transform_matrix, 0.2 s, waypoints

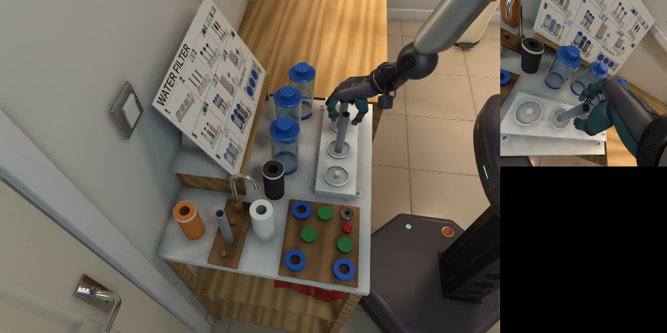R 430 -99 170, 2 1 -100, 96 -27 2, 37, tips 15 21 124, 24 73 126, 6 73 125, -10 41 60, -22 41 54. Base. Camera 484 546 868, 19 -54 -82, -98 -20 -9
matrix: 0.272 0.962 0.024 0.430 0.962 -0.273 0.010 -0.099 0.016 0.021 -1.000 0.170; gripper: 0.037; thumb: 0.015 0.021 0.124; index: 0.024 0.073 0.126; middle: 0.006 0.073 0.125; ring: -0.010 0.041 0.060; little: -0.022 0.041 0.054
base: 0.000 0.000 0.000

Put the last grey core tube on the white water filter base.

matrix: 0.273 0.962 0.024 0.430 0.962 -0.273 0.010 -0.098 0.016 0.021 -1.000 0.172; ring: -0.010 0.040 0.064; little: -0.021 0.039 0.058
